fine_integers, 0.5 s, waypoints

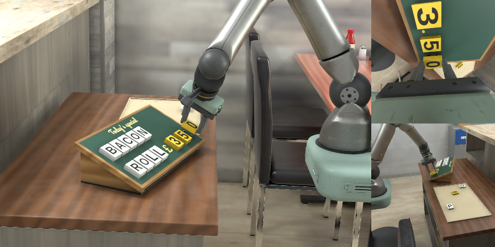R 483 81 81, 23 -46 -86, 85 -34 40, 43. Camera 459 1719 590, 2 -95 -30, -100 -4 3
48279,8115,8114,22090,13840,-722,4349

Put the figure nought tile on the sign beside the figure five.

48935,7865,6495,22092,13841,-726,3449
